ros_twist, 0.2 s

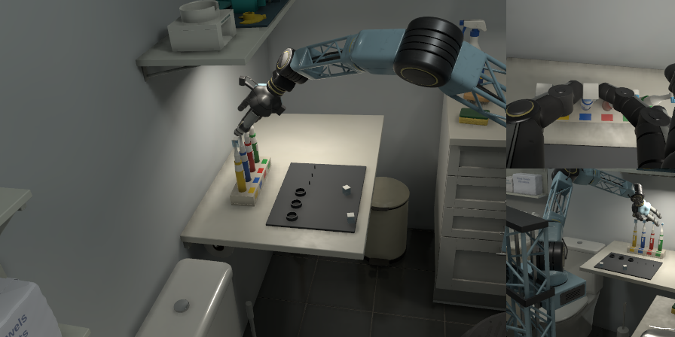R 971 179 1074, 65 21 -73, 35 -94 4, 15, tips 0 -20 175, 30 96 176, 0 18 178, -30 94 176. Base. Camera 35 1268 1800, 55 -65 -52, -81 -58 -12

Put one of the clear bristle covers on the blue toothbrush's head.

twist: {linear: {x: 0.000, y: -0.001, z: -0.023}, angular: {x: 0.00, y: 0.00, z: 0.00}}
gripper: {position: 0.000}
thumb: {thumb_x: 0.000, thumb_y: 0.000, thumb_z: 0.000}
index: {index_x: 0.000, index_y: 0.000, index_z: 0.000}
middle: {middle_x: 0.000, middle_y: 0.000, middle_z: 0.000}
ring: {ring_x: 0.000, ring_y: 0.000, ring_z: 0.000}
cmd_vel: {linear: {x: 0.000, y: 0.000}, angular: {z: 0.00}}
